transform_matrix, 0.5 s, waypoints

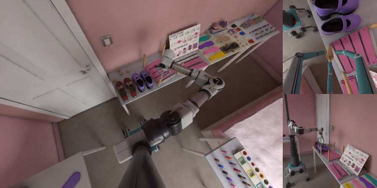R 450 -462 205, 0 0 -100, 65 -76 0, 41, tips 0 -27 199, 24 14 199, -23 14 199. Base. Camera 31 -36 1171, 32 -15 -93, -44 -90 0
matrix: 0.759 0.651 -0.003 0.450 0.651 -0.759 0.000 -0.462 -0.002 -0.001 -1.000 0.205; gripper: 0.041; thumb: 0.000 -0.027 0.199; index: 0.024 0.014 0.199; middle: -0.023 0.014 0.199
base: 0.000 0.000 0.000

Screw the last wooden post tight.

matrix: -0.388 0.922 -0.002 0.451 0.922 0.388 -0.001 -0.461 0.000 -0.002 -1.000 0.205; gripper: 0.042
